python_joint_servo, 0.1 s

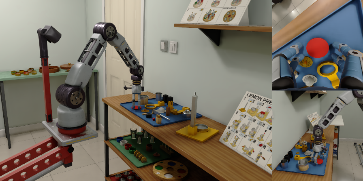R joints -9 31 109 0 40 -45, 820 85 855, 0 0 -100, 59 81 0, 81, tips 19 -49 146, 18 48 147, -18 49 147, -18 -48 147. Torso joints 346. Base. Camera -233 -1365 1449, 57 78 -26, 81 -58 1
arm.servo_j([-0.163, 0.539, 1.909, 0.003, 0.690, -0.779])
arm.gripper.move(0.081)
arm.move_thumb(0.019, -0.049, 0.146)
arm.move_index(0.018, 0.048, 0.147)
arm.move_middle(-0.018, 0.049, 0.147)
arm.move_ring(-0.018, -0.048, 0.147)
torso.move(0.346)
base.move(0.000, 0.000, 0.000)

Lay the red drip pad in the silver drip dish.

arm.servo_j([-0.163, 0.559, 1.914, 0.003, 0.666, -0.780])
arm.gripper.move(0.071)
arm.move_thumb(0.019, -0.043, 0.146)
arm.move_index(0.018, 0.044, 0.147)
arm.move_middle(-0.018, 0.044, 0.147)
arm.move_ring(-0.018, -0.044, 0.147)
